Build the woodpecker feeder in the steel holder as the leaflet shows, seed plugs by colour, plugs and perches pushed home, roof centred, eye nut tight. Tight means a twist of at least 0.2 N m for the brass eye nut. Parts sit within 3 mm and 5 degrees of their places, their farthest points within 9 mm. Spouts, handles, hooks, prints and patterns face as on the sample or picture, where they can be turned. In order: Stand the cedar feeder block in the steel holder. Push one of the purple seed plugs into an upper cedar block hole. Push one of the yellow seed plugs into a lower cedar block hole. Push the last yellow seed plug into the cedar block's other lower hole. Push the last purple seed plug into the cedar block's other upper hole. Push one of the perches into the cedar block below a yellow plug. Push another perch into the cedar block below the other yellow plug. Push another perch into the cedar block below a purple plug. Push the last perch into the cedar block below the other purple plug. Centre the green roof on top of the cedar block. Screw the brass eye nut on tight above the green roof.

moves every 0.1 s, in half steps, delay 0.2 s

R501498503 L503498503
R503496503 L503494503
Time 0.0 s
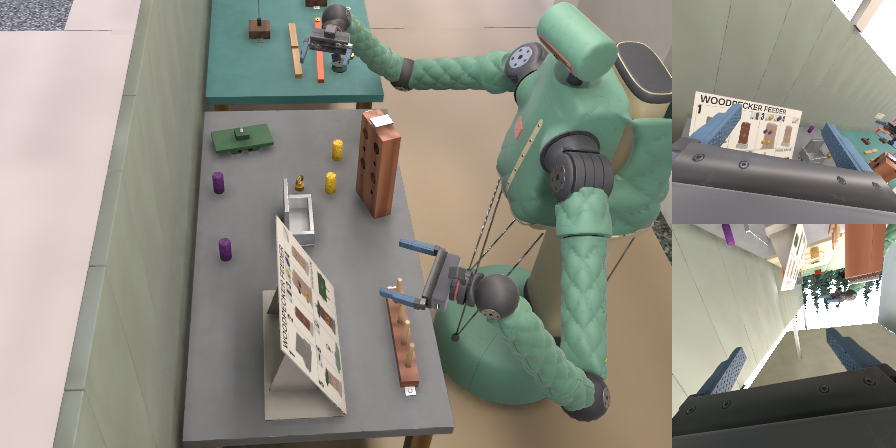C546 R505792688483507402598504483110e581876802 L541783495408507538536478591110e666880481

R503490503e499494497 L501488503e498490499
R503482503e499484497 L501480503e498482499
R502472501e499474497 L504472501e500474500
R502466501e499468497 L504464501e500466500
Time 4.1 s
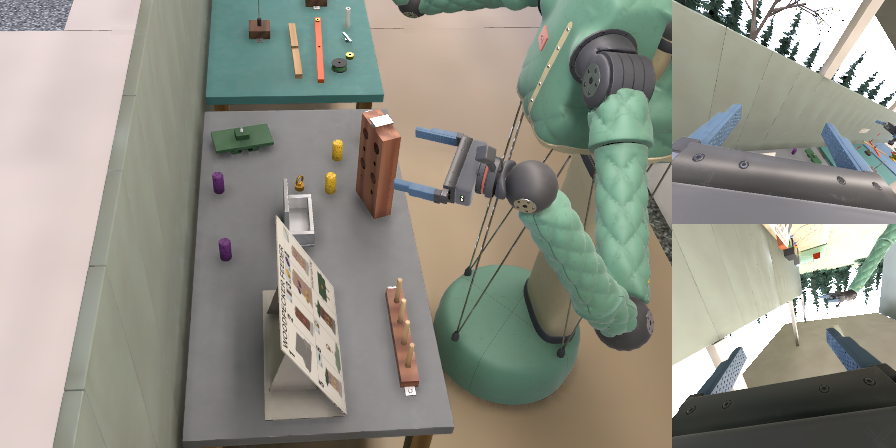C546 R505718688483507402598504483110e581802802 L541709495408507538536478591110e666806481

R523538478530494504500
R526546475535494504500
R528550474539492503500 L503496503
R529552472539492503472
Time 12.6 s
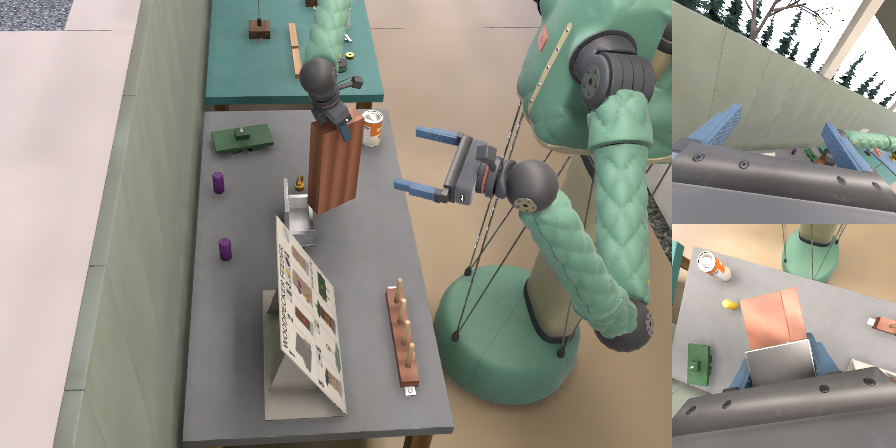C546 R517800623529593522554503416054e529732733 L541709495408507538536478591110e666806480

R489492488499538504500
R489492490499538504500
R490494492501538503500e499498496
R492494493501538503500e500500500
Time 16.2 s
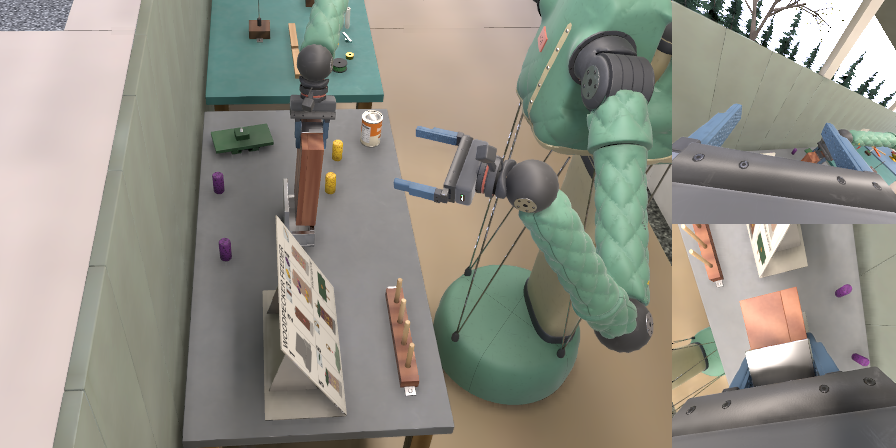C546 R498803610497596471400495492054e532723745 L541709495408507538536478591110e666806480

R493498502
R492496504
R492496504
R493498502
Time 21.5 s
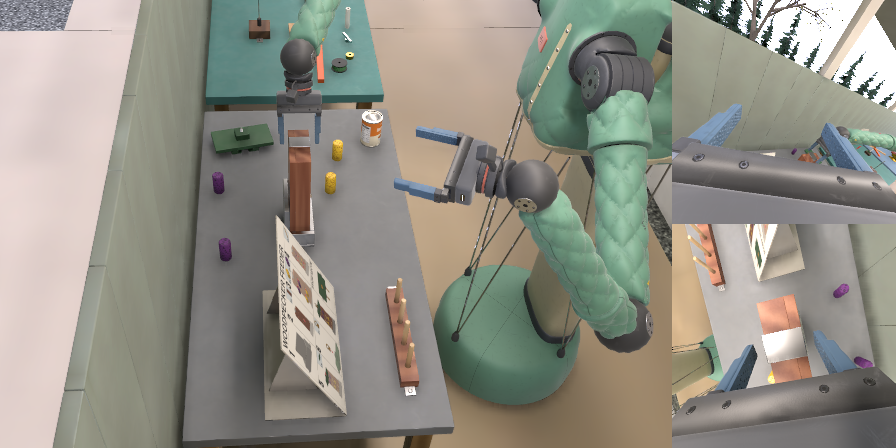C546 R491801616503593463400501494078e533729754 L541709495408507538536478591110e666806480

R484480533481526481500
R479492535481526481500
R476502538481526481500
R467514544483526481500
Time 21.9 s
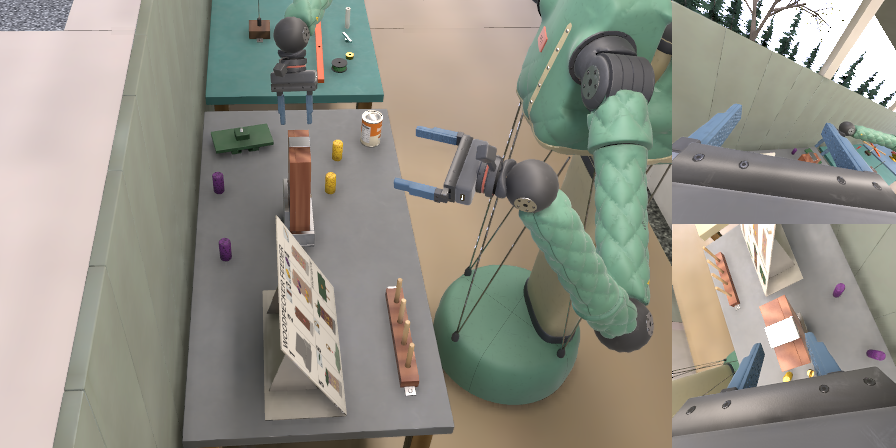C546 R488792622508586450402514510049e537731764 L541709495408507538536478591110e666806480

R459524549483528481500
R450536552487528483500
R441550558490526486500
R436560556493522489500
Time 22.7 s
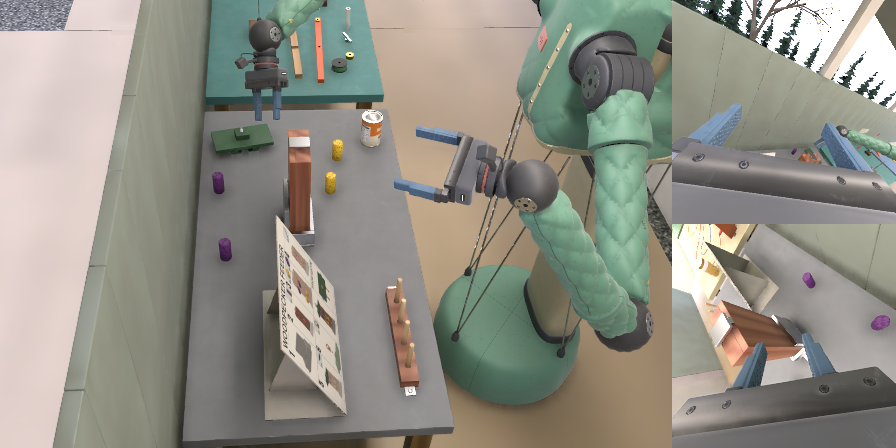C546 R467808642504574433417540539049e542749777 L541709495408507538536478591110e666806480

R433576533513504511500
R435582528516500514500
R436586524517498517500
R439588516519496519500
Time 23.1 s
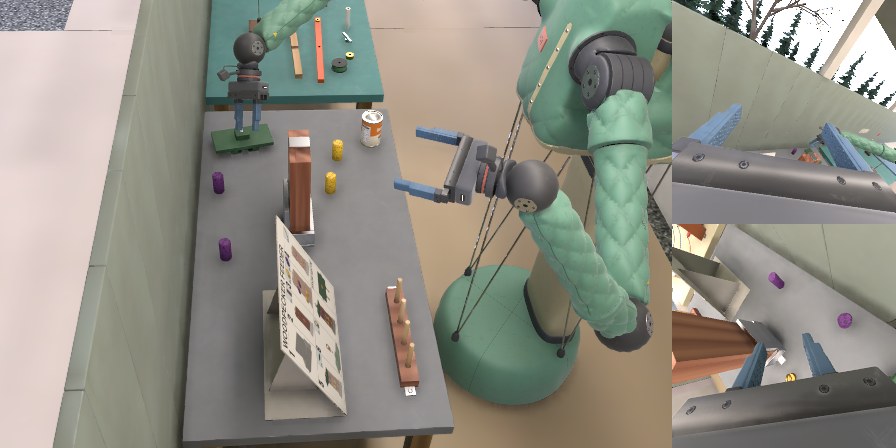C546 R452824650498579438418534547049e541755772 L541709495408507538536478591110e666806480

R445592512522496523500
R453592502522494523500
R461590497520494522500e483528424
R473572492514496515500
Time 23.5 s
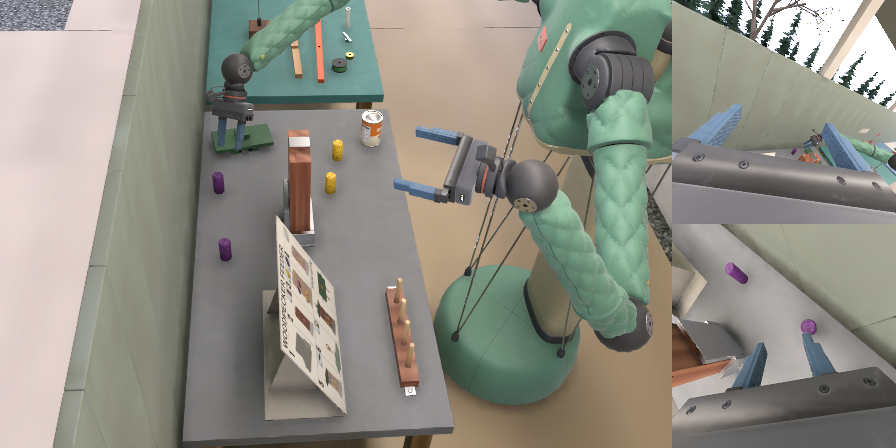C546 R439844654488585449414517548049e537761761 L541709495408507538536478591110e666806480

R486550493509498512500
R495528496
hold
hold
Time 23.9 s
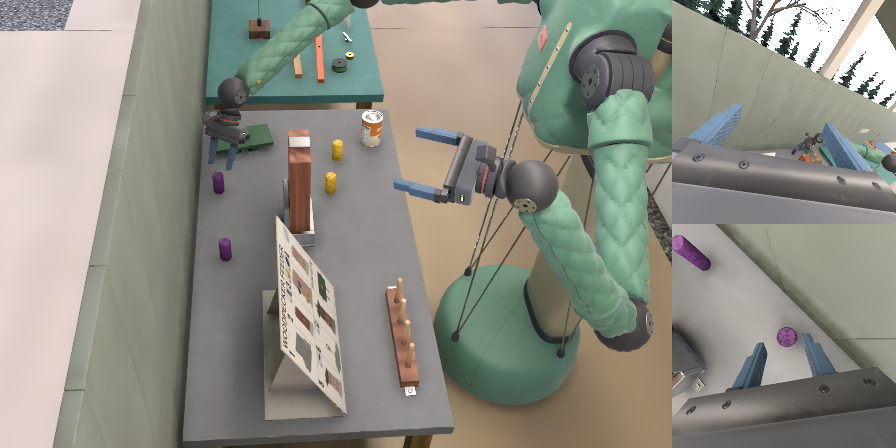C546 R432860652480589458411502546049e535766750 L541709495408507538536478591110e666806481

hold
hold
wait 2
R503496503
hold
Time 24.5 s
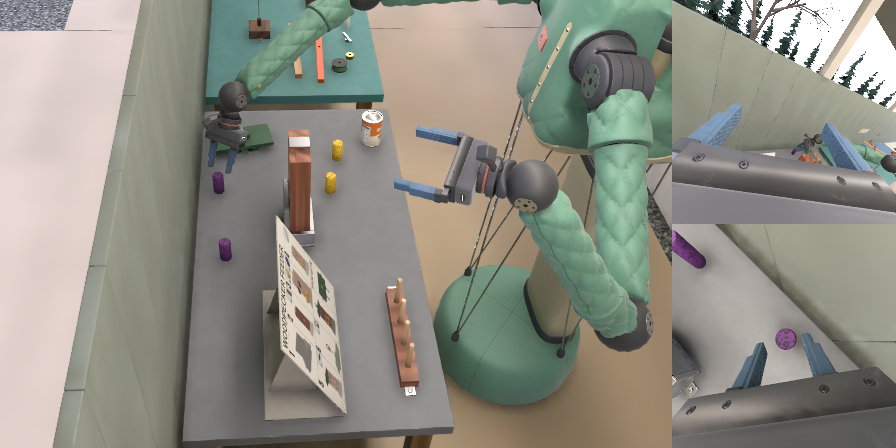C546 R432862652479589458411500546049e535766749 L541709495408507538536478591110e666806480

hold
hold
R498516495502498501500
R494534492
R495538490
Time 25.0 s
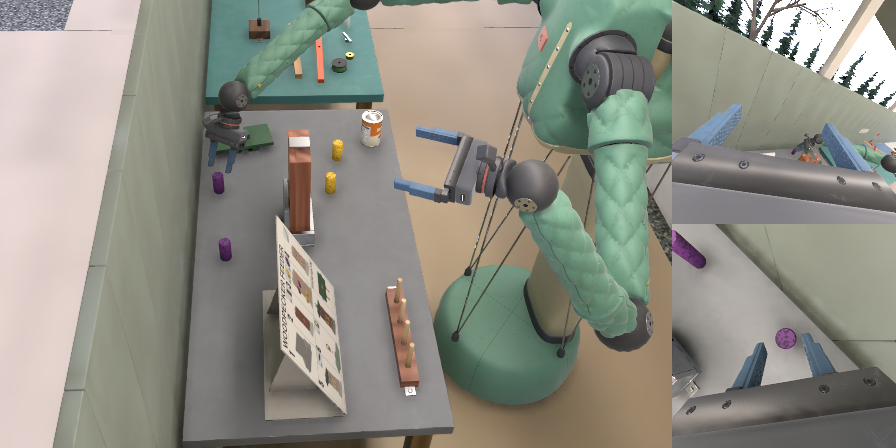C546 R432861652479589458411500546049e535766749 L541709495408507538536478591110e666806480

R496524494
R500510500
R503502503
hold
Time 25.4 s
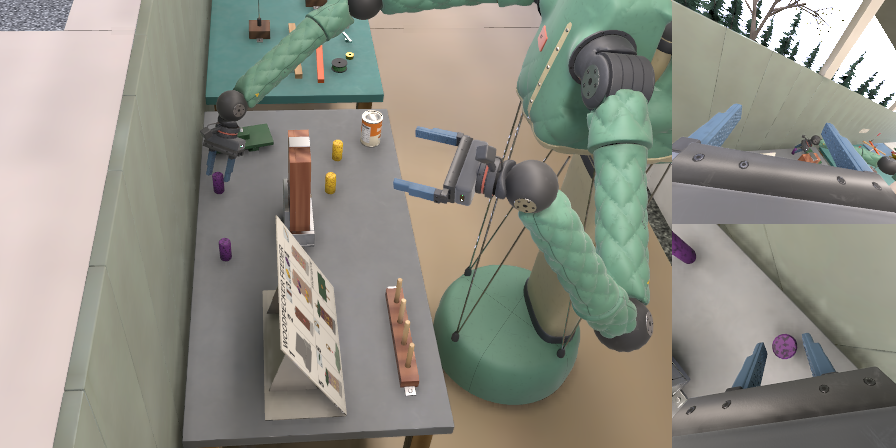C546 R430868650479589459411500545049e535771743 L541709495408507538536478591110e666806480

R502498501499500502477
hold
hold
hold
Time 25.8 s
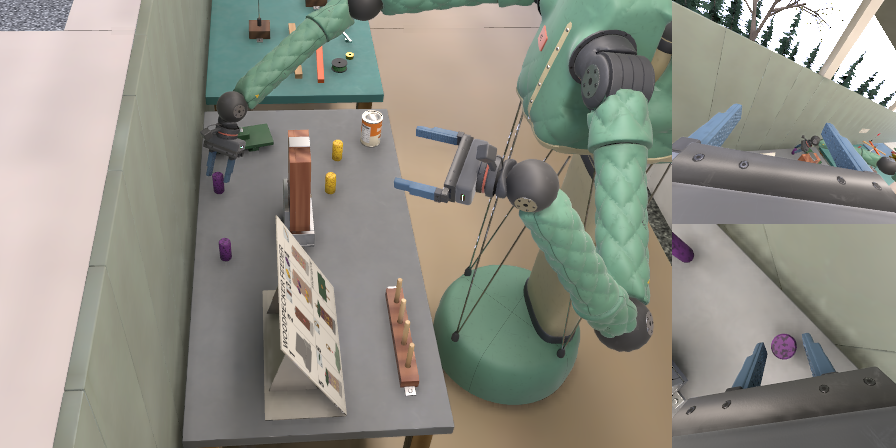C546 R430869650479589459411500545049e535771743 L541709495408507538536478591110e666806480

hold
hold
R503482503505496504500
R504468506510490508500
R506466508516482510500
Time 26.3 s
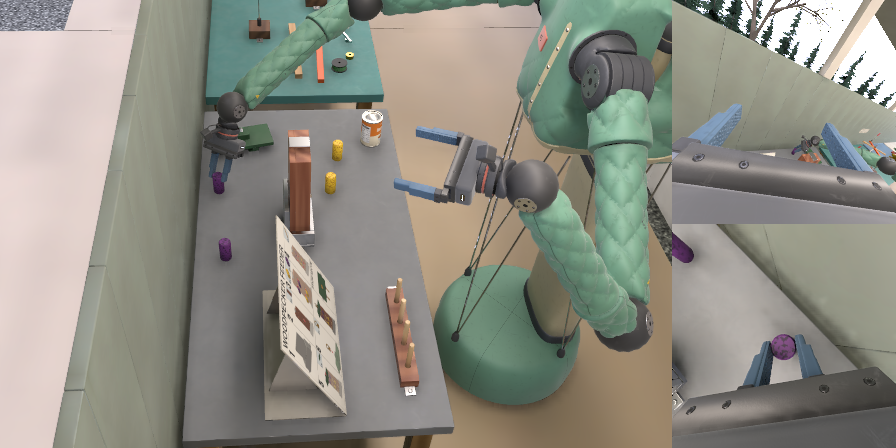C546 R430869650479589459411499545031e535772743 L541709495408507538536478591110e666806480

R509474512521478514500
R512478515524476517500
R515476516524474517500
R523476519524474515500
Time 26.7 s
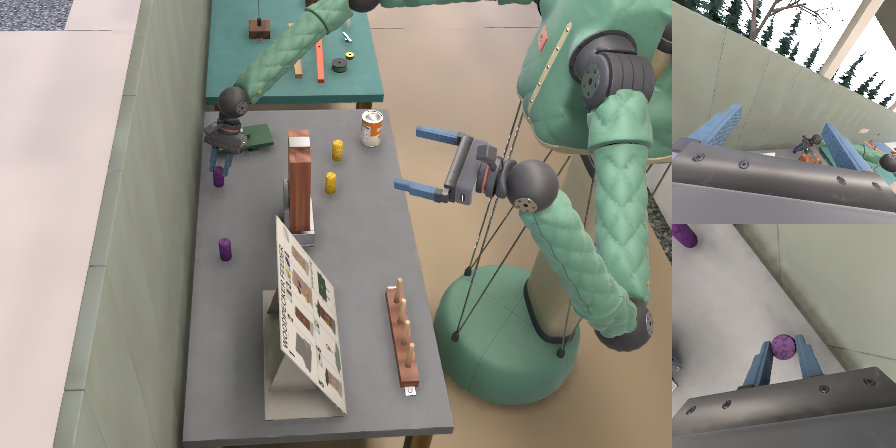C546 R431864651476591466407488534031e534764745 L541709495408507538536478591110e666806480

R529476521524476517500
R534474523524476517500
R543474524524474517500
R547474523524476515500
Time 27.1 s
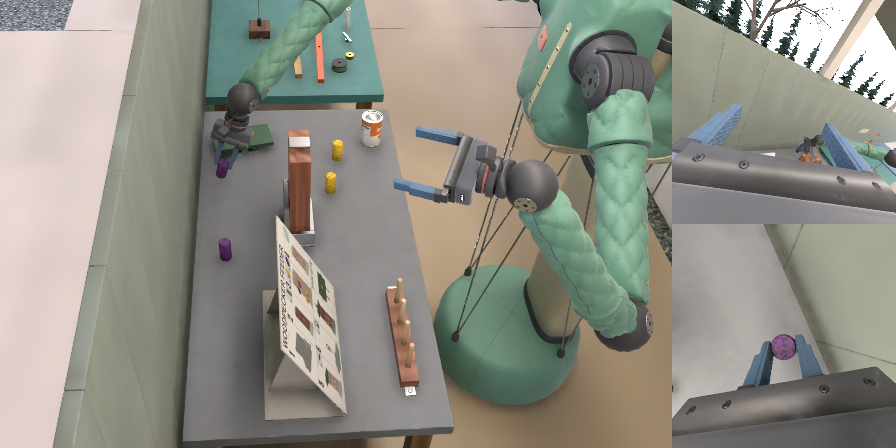C546 R435859655470593478405472512031e533754748 L541709495408507538536478591110e666806480

R552474521524476515500
R557472518522476514500e508474531
R564470516522474516500e509490535
R567470513522476516500e512500538
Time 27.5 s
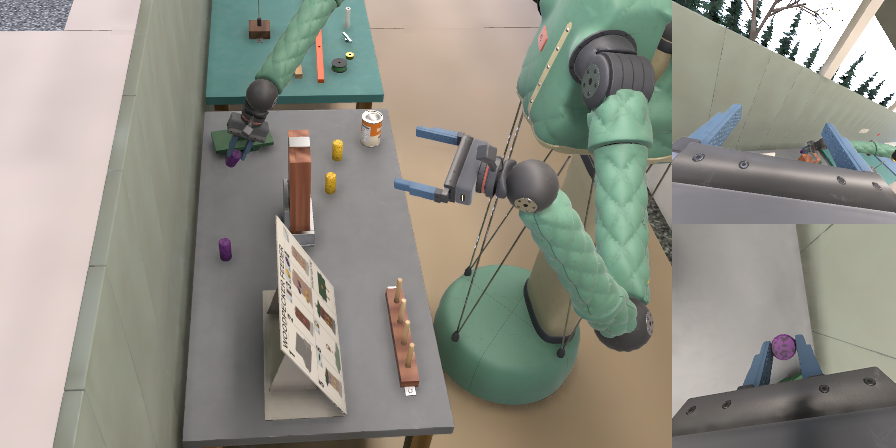C546 R445854659461591488409460489031e533743754 L541709495408507538536478591110e666806480

R573470509524476517500e511502534
R575468503524476517500e512510532
R578468496524476515500e508506520
R579468492524474515500e503488510
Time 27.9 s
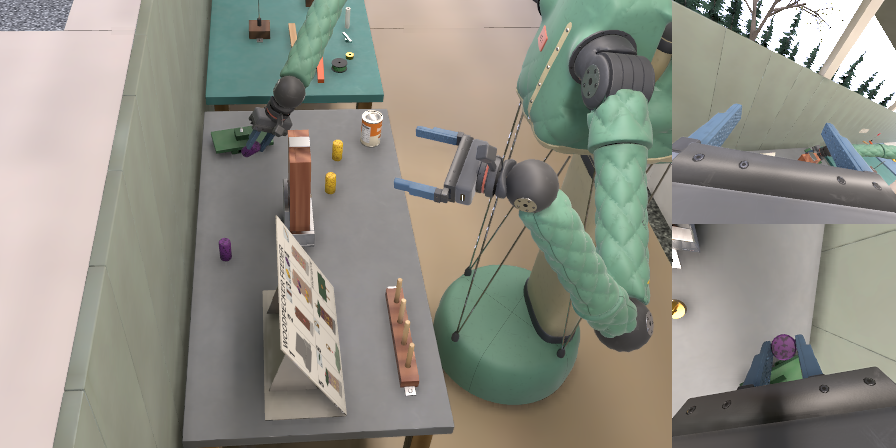C546 R459847662452587495419453465031e536740764 L541709495408507538536478591110e666806480

R577464485522476516500e494468492
R579468479522476516500e493476483
R578464472524476517500e496502488 Le499496502
R576470472524476515500e493512483
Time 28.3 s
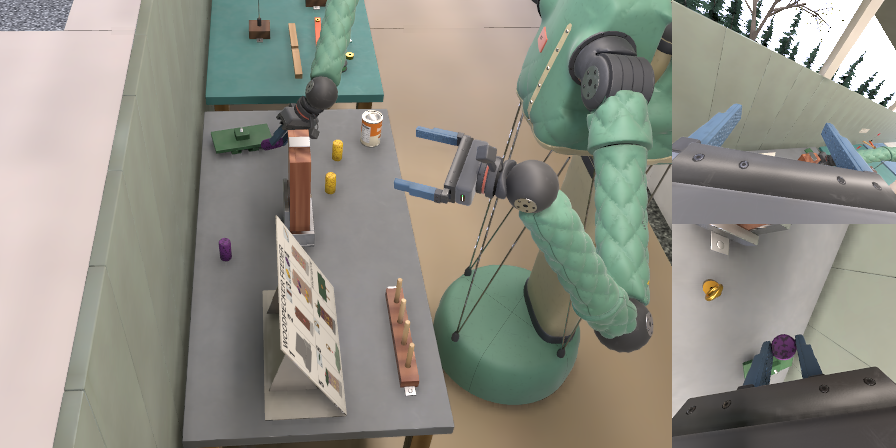C546 R476841660442581500433453443031e538738767 L541709495408507538536478591110e666806480

R576468465524476517500e487488466
R572466460524474517500e482470449
R569468455524474517500e481472440
R563466454524476517500e481472434
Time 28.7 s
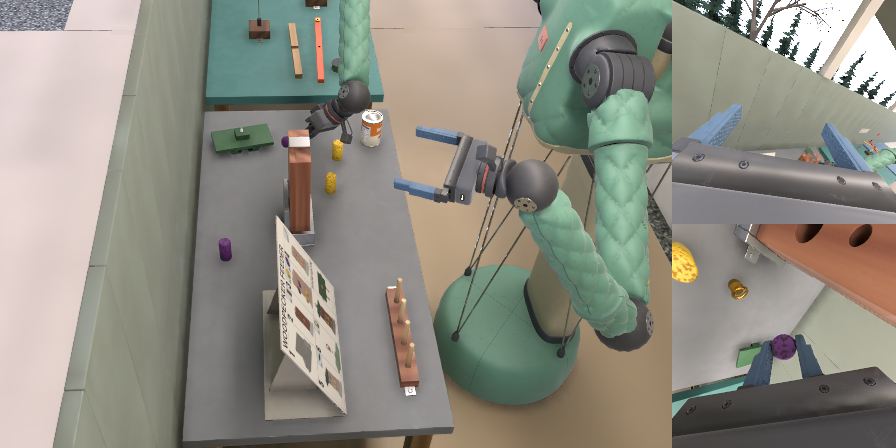C546 R492834653432573502451457424031e536736764 L541709495408507538536478591110e666806480

R559470453522476516500e482468426
R553470451522476516500
R550472450524476517500
R538474452524476517500
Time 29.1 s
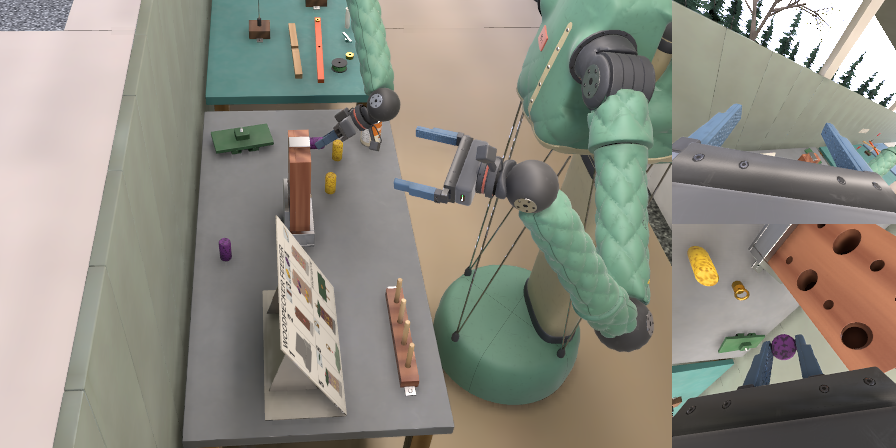C546 R505827643423564501472467410031e533729750 L541709495408507538536478591110e666806481

R529474453524474517500e492462421
R518480462524476517500
R508480467522478516500
R495488479518482510500
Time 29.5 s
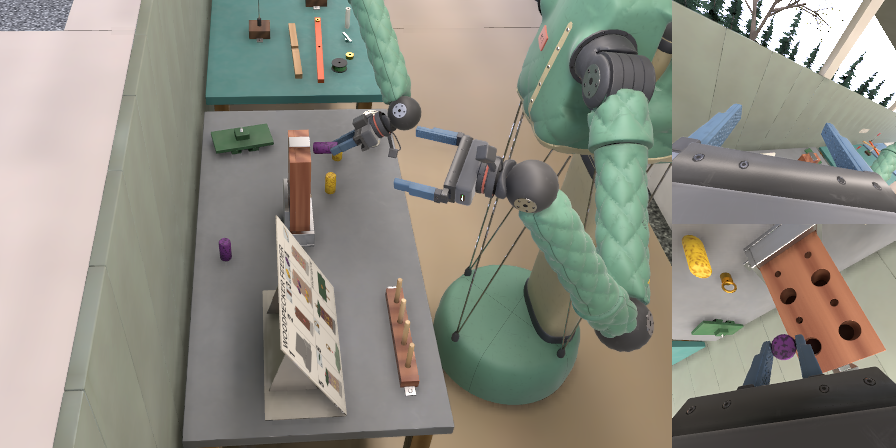C546 R514822632416554496493481402031e530722734 L541709495408507538536478591110e666806481

R487492489512486508500
R491496497
hold
hold
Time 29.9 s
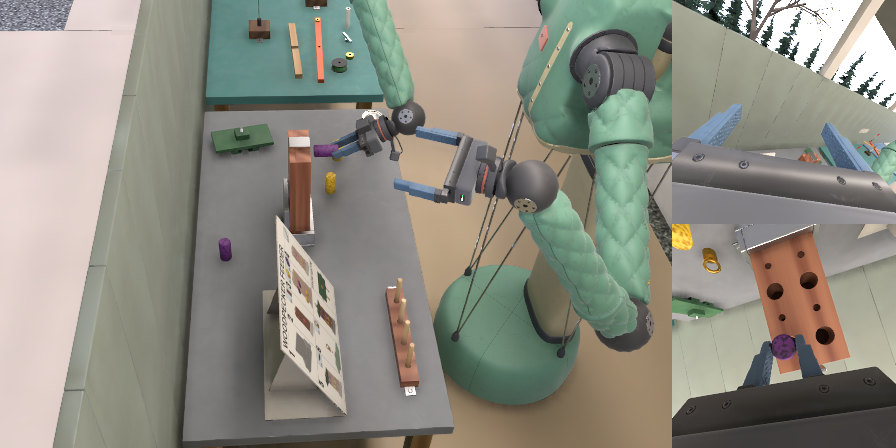C546 R513819626412547491507495400031e530716726 L541709495408507538536478591110e666806481

hold
R497498501
R491498501
R489498500e501496492
R491498501
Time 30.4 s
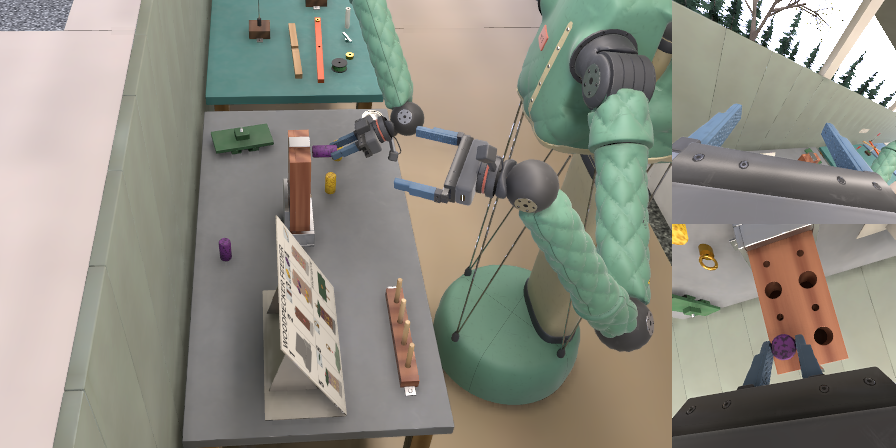C546 R512819626412547490508495400031e530716725 L541709495408507538536478591110e666806481

R489498500
R485498501
R480498502
R477498500
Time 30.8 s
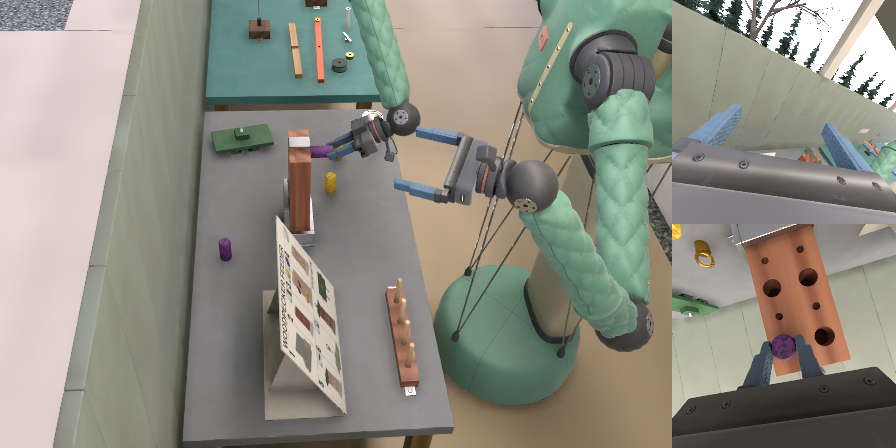C546 R509819625412547490508495400031e530715725 L541709495408507538536478591110e666806481

R468498499
R465500498e501498498
R465500498e501496492
R466500499
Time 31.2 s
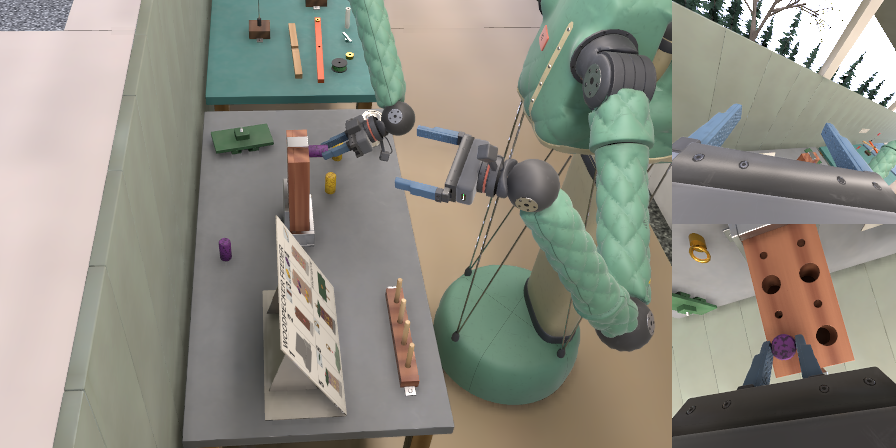C546 R505819625412547491508495400031e530715727 L541709495408507538536478591110e666806481

R466500499
R468500499
R477498500
hold
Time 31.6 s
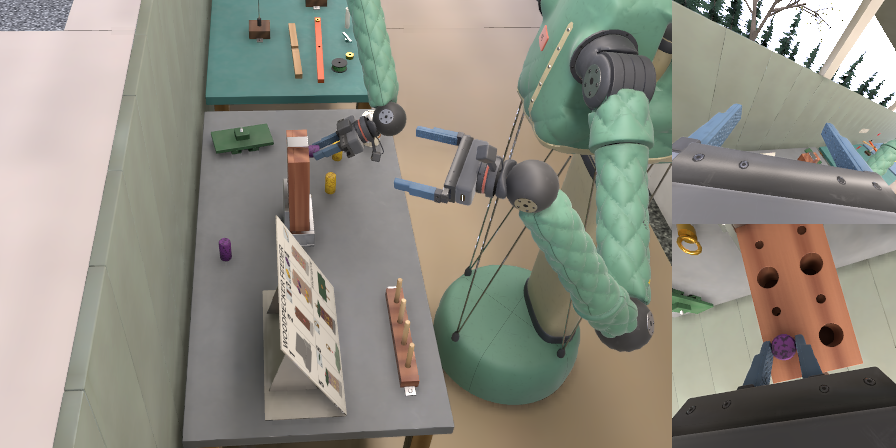C546 R500819625412547491508495400031e530715727 L541709495408507538536478591110e666806481

hold
hold
R491500501
R499500502499500504514
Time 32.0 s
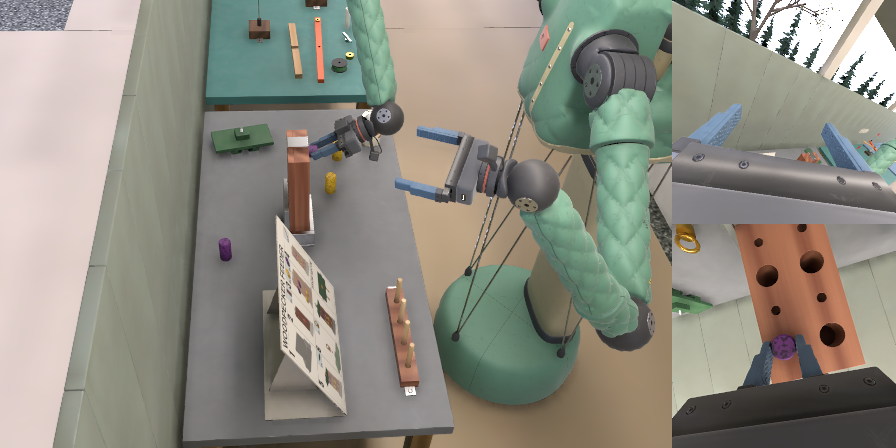C546 R499819625413548491508495400031e530715727 L541709495408507538536478591110e666806480

R501500503
hold
R506496502
hold
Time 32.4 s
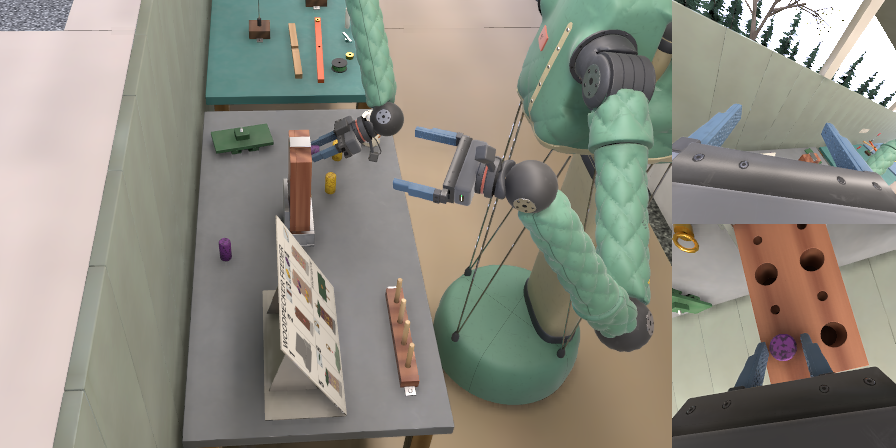C546 R499819625412547491508495400045e530715727 L540709495408507538536478591110e666806480

hold
hold
hold
hold
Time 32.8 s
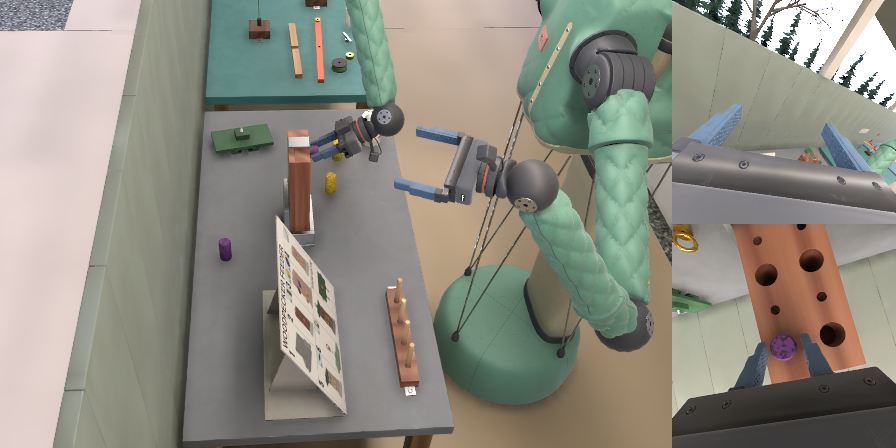C546 R499819625412546490508495400045e530715727 L541709495408507538536478591110e666806480

hold
hold
hold
R528492506499500497500e501492498
R552486508496500492500e502492505
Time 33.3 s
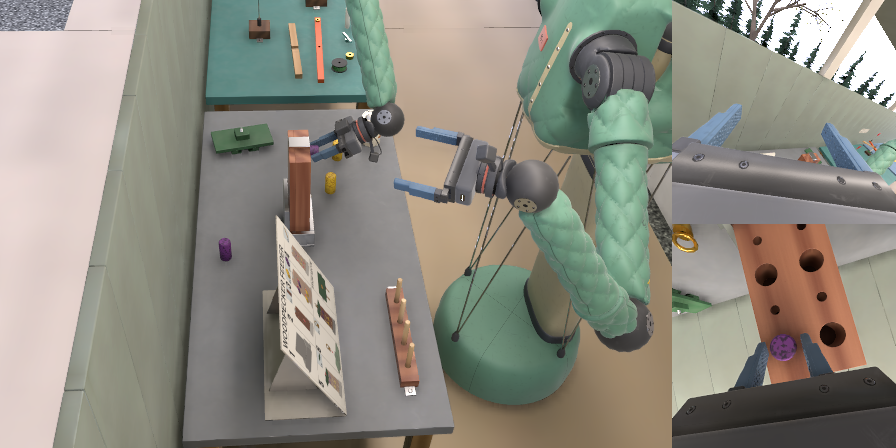C546 R499819625412546490508495400045e530715727 L541709495408507538536478591110e666806480

R553488512486502485500e502500535
R543494517479502476500e505510559
R528502523477502470500e507512575
R521506524477502469504e510514574
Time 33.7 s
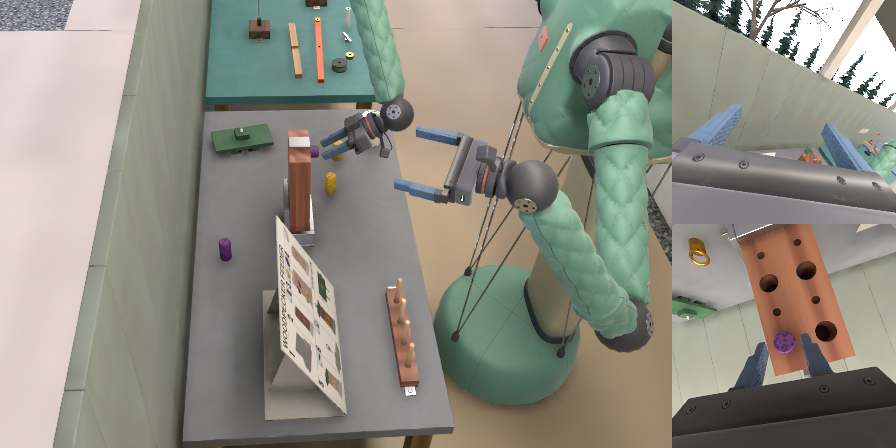C546 R507817626415551489507490401045e531714731 L541709495408507538536478591110e666806480

R516512527479502469500e512516574
R511514527482504468500e513516570
R509520529484506467500e513518564
R506522530485506465500e515516560
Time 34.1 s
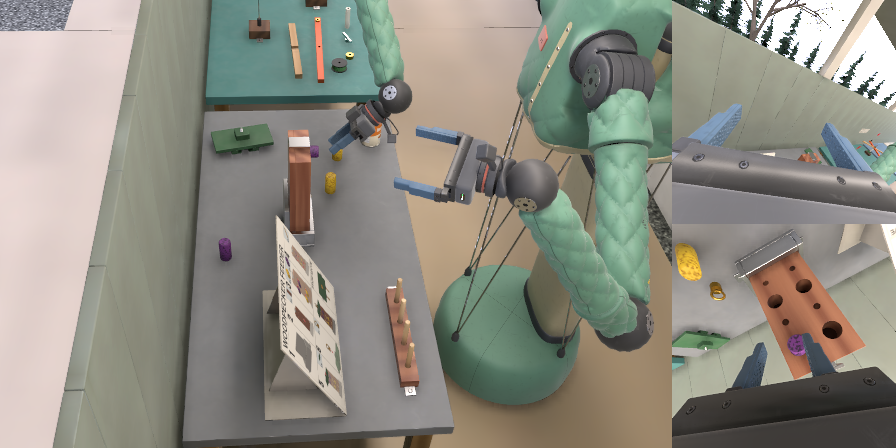C546 R512819630428566480501473404049e533716747 L541709495408507538536478591110e666806480

R506528530487508466500e513514547
R504528529489510466500e511510540
R502530530489510464500e511514534
R502532530491510465500e510512531
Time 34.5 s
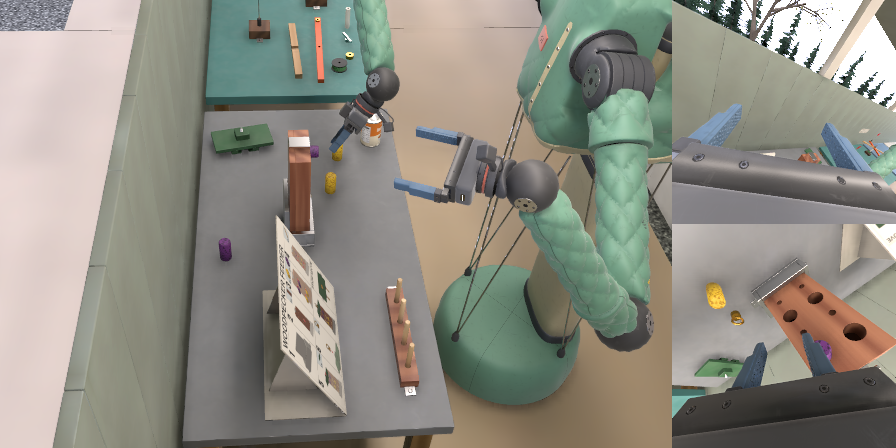C546 R513824636445580475488464408049e536720760 L541709495408507538536478591110e666806480

R502538530492512463500e507514522
R502538530494514464500
R503538529495514466500
R503542529496514464500
